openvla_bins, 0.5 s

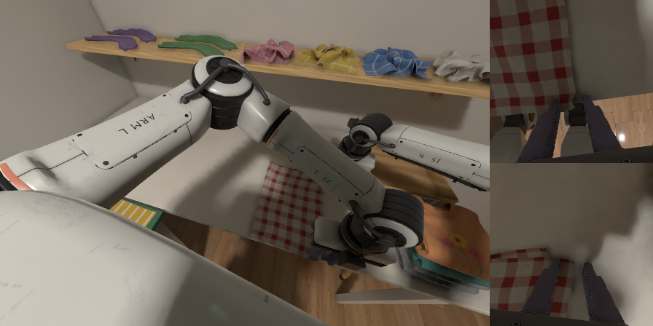R 297 53 589, 7 49 87, 91 33 -26, 35. L 200 243 424, -2 65 76, 96 23 -18, 35. Base. Head 24 49. Camera 1280, 0 -65 -76

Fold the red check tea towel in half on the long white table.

126 130 132 128 128 128 56 127 131 134 128 127 129 65 128 128 128 128 128
